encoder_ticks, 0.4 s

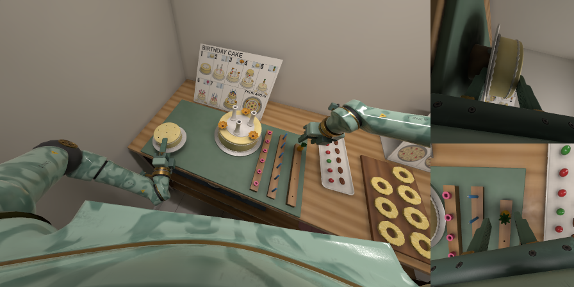R joints 88 58 -111 100 -128 63 -146, 492 -332 113, 26 1 -96, -1 -100 -1, 42. L joints 52 40 -125 99 -4 -127 89, 423 265 72, 99 16 0, 0 0 100, 49. Torso joints 411. Base. Camera 112 9 614, 53 7 -84, 12 -99 0
3050,2709,780,3181,594,2765,388,42,2642,2502,627,3176,2004,607,3064,49,411,0,0,2048

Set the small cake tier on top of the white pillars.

3051,2710,780,3183,594,2765,388,42,2652,2522,635,3214,1996,592,3048,48,411,0,0,2048
